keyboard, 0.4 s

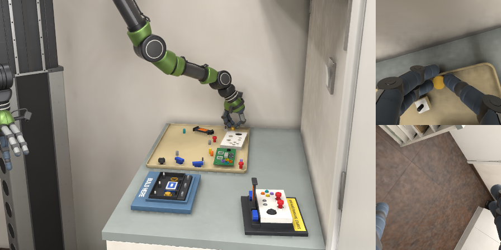R -492 530 1269, 37 82 -45, 52 -58 -63, 126, tips 0 -75 146, 12 74 147, -12 74 147. L 200 675 2005, 3 90 44, 87 19 -45, 8, tips 0 15 146, 12 -7 147, -12 -13 147. Base. Camera 1534, 0 32 95, 100 0 0

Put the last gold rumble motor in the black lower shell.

L> x8 thumb 0 -7 -2 index 0 -1 -1 middle 0 3 -1
